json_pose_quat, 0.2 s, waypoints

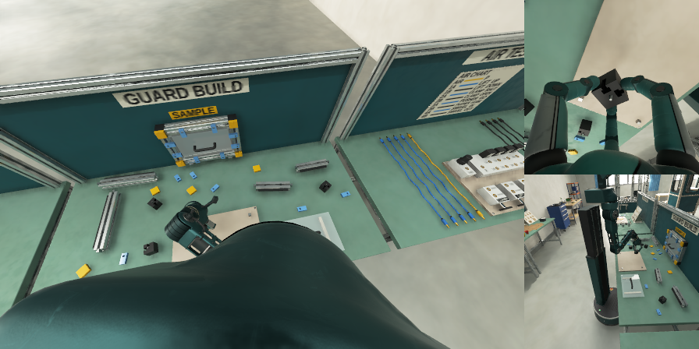R 246 300 111, 1 0 -100, -91 -42 -1, 39, tips 0 -30 152, 21 12 151, -26 15 152. Base. Camera 97 16 841, 52 12 -85, 22 -97 0
{"arm": {"position": [0.246, 0.300, 0.111], "rotation": [0.001, -0.844, 0.537, -0.005], "gripper": 0.039, "thumb": [0.000, -0.030, 0.152], "index": [0.021, 0.012, 0.151], "middle": [-0.026, 0.015, 0.152]}, "base": [0.000, 0.000, 0.000]}

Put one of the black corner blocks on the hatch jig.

{"arm": {"position": [0.057, 0.329, 0.110], "rotation": [0.001, -0.940, 0.340, 0.000], "gripper": 0.025, "thumb": [0.000, -0.018, 0.148], "index": [0.013, 0.008, 0.147], "middle": [-0.013, 0.005, 0.146]}}
